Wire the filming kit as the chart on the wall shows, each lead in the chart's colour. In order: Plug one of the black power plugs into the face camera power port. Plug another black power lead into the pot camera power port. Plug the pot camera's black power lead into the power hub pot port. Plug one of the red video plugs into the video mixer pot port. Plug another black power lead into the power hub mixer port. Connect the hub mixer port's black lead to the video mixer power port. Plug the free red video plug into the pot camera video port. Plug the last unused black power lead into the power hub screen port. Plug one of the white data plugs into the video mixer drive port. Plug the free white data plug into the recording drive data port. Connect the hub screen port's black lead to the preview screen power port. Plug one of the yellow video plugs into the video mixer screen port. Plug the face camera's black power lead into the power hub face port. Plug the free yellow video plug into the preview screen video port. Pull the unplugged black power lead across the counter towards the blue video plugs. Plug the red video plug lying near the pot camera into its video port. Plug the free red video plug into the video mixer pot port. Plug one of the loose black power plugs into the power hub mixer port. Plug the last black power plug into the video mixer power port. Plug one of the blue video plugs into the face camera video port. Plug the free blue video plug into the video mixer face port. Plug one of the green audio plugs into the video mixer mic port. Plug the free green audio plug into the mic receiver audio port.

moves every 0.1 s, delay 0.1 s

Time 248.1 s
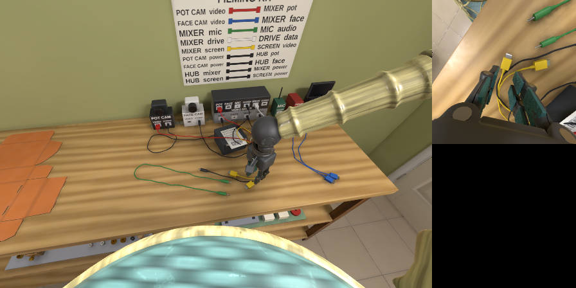C548 R537647340507600505441500581031e632523325 E503548

R500517499
R500508499
hold
R499503500500500499500
hold
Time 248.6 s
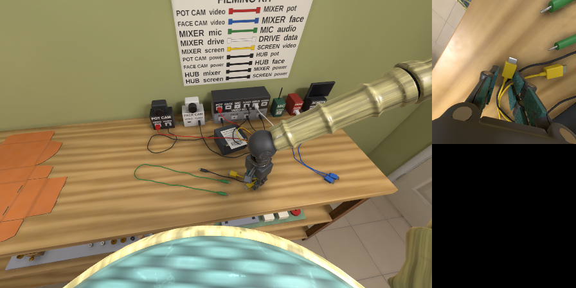C548 R537653340508600506441499581031e630525328 E503548

hold
R500501499
R500499499
hold
hold
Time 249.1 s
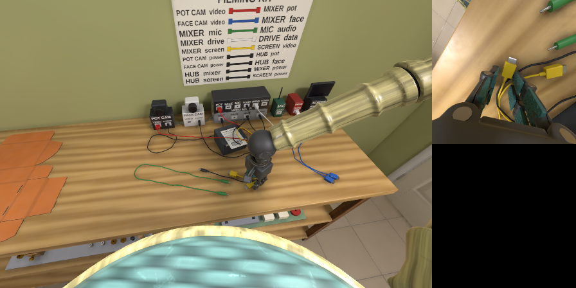C548 R537653339508599506441500581031e630525328 E503548

hold
R500500500500500500469
hold
hold
hold
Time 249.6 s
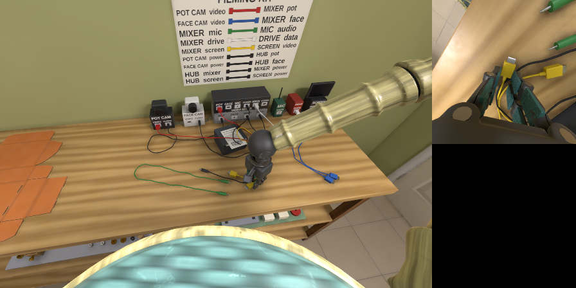C548 R537653339508599506441500581020e630525327 E503548

hold
hold
hold
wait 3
R503488502500502500500
R508476507500505499500e511488484
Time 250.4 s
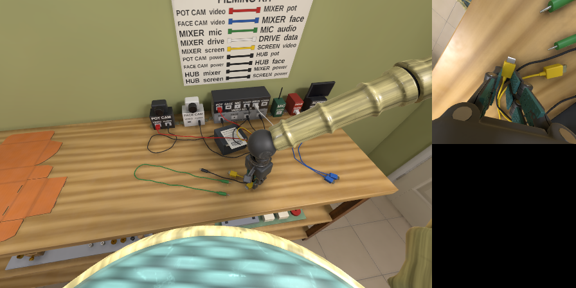C548 R538651340508599506442500581020e631523326 E503548

R518471517500516500500e521489475
R529474528500527500500e524492472
R534477534500533500500e523495473
R535478536500535499500e519496477
R534477537500536499500e515496481
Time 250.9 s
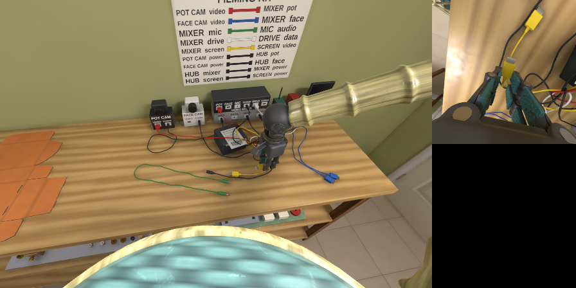C548 R553637355510600501487500599020e643520312 E503548

R531477538500536499500e511495485
R526476540500535499500e503493492
R520475543500534499500e495491499
R512477547501534499500e487490508
R504481550501533499500e481492516
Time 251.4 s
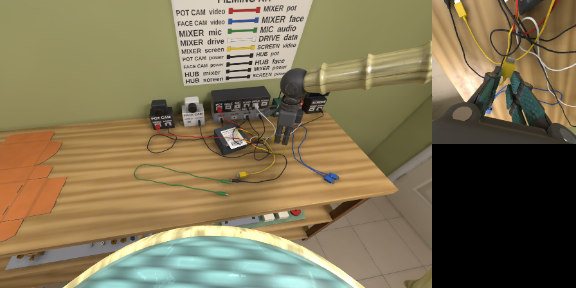C548 R565624378508599494551501586020e643516309 E503548

R501488553501533499500e476495523
R500496554501533500500e474499526
R500502555501534500500e473503528
R500508553501533500500e473508529
R500513548501528499500e475511527
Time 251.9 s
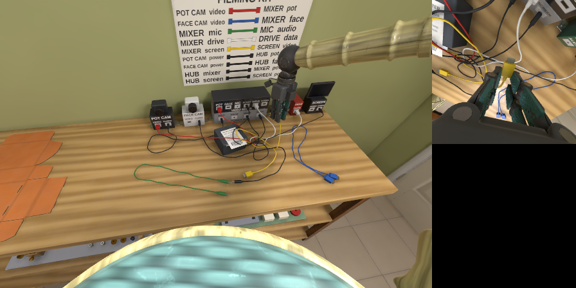C548 R566622407504599489592501538020e629517324 E503548

R499516540502522499500e479513524
R498515529502513500500
R498512519501506500500
R499507509
hold
